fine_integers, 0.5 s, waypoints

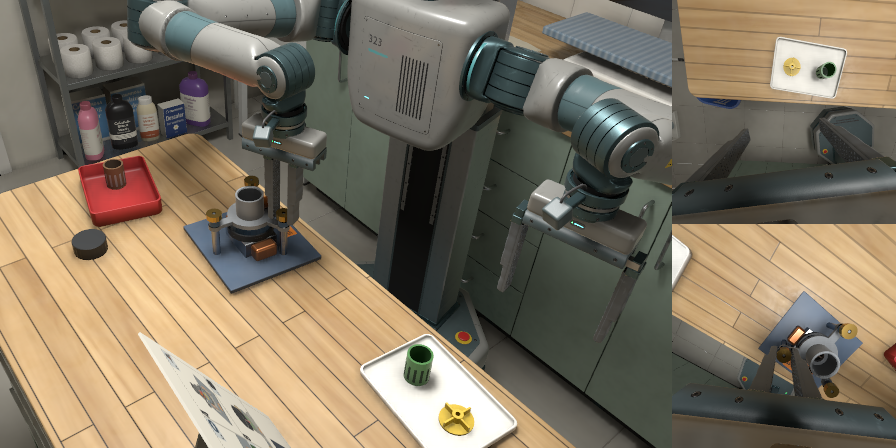R 532 59 102, 0 0 -100, 22 -98 0, 26. L 500 519 167, 0 0 -100, 0 -100 0, 128. Camera 1188 658 777, -63 -47 -62, -63 78 5
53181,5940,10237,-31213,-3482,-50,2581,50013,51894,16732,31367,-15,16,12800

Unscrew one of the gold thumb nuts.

53155,6025,10344,-25477,-18372,10,48,50013,51904,16745,31365,-14,21,12800
